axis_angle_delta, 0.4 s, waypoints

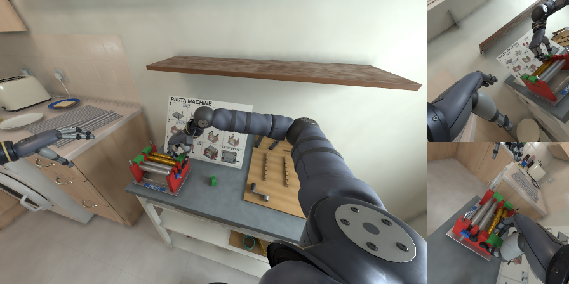R 557 -168 114, 1 2 -100, 74 68 2, 29, tips 15 25 124, 24 68 125, 7 69 126, -10 41 61, -21 39 56. L 702 140 194, 19 -54 -82, -27 78 -57, 96, tips 15 12 123, 21 -106 124, 4 -106 125, -13 -107 122, -28 -104 102. Base. Head -33 39. Camera 122 -47 539, 65 -43 -63, -55 -84 0

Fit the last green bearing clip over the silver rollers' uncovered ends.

right position: -0.3 -0.1 2.5; rotation: -0.56 -0.83 0.01 0.5; gripper: 3.4; thumb: 0.0 -0.2 0.0; index: 0.0 0.3 0.0; middle: 0.0 0.2 -0.1; ring: 0.0 0.0 0.3; little: 0.0 0.0 0.3
left position: 0.0 0.0 0.0
base: 0.0 0.0 0.1
head: 0.9 0.1
